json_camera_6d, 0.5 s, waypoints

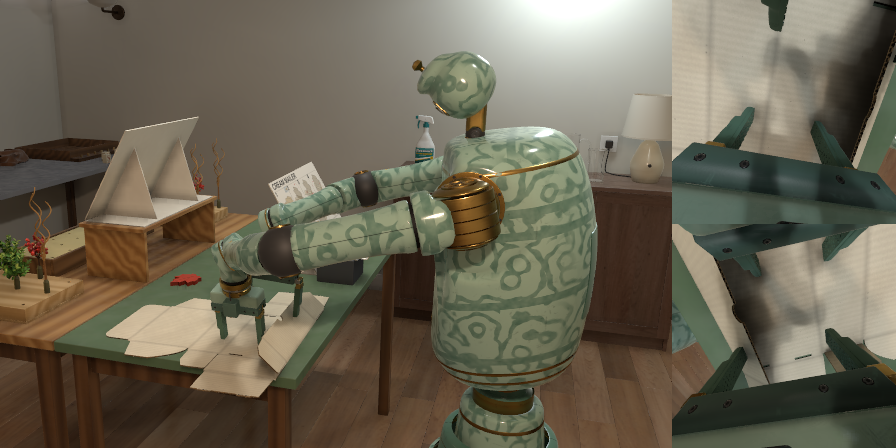R -152 196 1581, -8 96 28, -96 -14 22, 110. L -212 252 1505, 4 90 44, 96 9 -27, 80. Base. Camera 646, 2 -97 -25
{"right": {"position": [-0.152, 0.196, 1.581], "rotation": [-0.255, 0.248, -0.934, -0.964, -0.144, 0.225], "gripper": 0.110}, "left": {"position": [-0.212, 0.252, 1.505], "rotation": [0.284, -0.429, 0.858, 0.958, 0.091, -0.271], "gripper": 0.080}, "base": [0.000, 0.000, 0.000]}

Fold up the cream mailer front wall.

{"right": {"position": [-0.090, 0.154, 1.565], "rotation": [-0.257, 0.253, -0.933, -0.961, -0.173, 0.217], "gripper": 0.076}, "left": {"position": [-0.211, 0.258, 1.506], "rotation": [0.284, -0.425, 0.859, 0.958, 0.099, -0.268], "gripper": 0.080}, "base": [0.000, 0.000, 0.000]}
